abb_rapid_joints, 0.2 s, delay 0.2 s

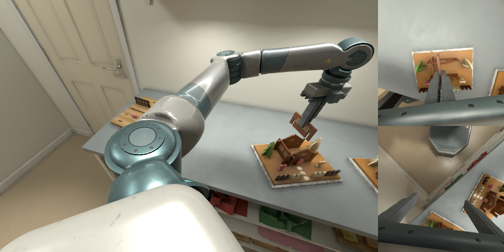R joints 104 17 -84 90 -76 100 -106, 601 -25 300, 0 0 -100, 0 100 0, 128. L joints 88 46 -75 87 -92 103 119, 666 338 195, -1 -1 -100, 98 -19 -1, 5. Torso joints 753. Base. Head 69 43. Camera 87 79 603, 26 68 -68, 93 -36 0
T_ROB_R: MoveAbsJ [104.3,17.2,-84.0,89.7,-76.4,100.1,-105.6], vmax, fine, tool0;
T_ROB_R: g_MoveTo 128.0;
T_ROB_L: MoveAbsJ [87.8,46.0,-75.5,86.7,-91.9,102.8,119.3], vmax, fine, tool0;
T_ROB_L: g_MoveTo 4.7;
Set_torso [753.0];
Set_base [0.0,0.0,0.0];
Set_head [69.0,43.0];

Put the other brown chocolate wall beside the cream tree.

T_ROB_R: MoveAbsJ [104.3,17.2,-84.0,89.8,-76.4,100.0,-105.4], vmax, fine, tool0;
T_ROB_L: MoveAbsJ [85.9,38.6,-78.1,78.2,-95.2,98.2,114.2], vmax, fine, tool0;
T_ROB_L: g_MoveTo 0.0;
Set_torso [753.8];
Set_base [0.0,-0.1,0.0];
